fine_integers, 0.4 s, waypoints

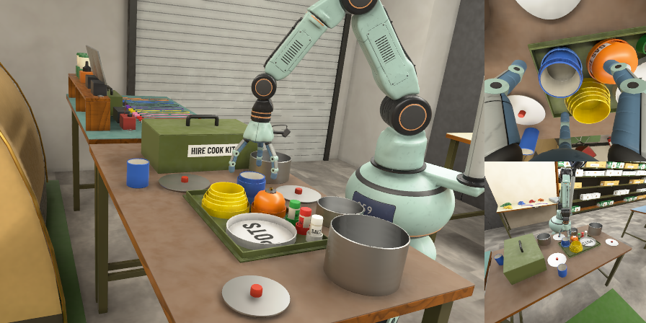R 313 -270 108, 1 0 -100, 80 59 0, 130, tips 0 -73 147, 63 36 147, -64 36 148. Base. Camera 1192 612 490, -65 -70 -28, -75 66 9
31324,-26982,10776,14127,27991,26,12970,0,-7300,14732,6287,3571,14738,-6373,3612,14755,0,0,0

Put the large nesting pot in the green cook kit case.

32729,-18954,13932,14296,27982,100,14207,0,-8170,14633,7111,4048,14673,-7143,4091,14698,1,40,0
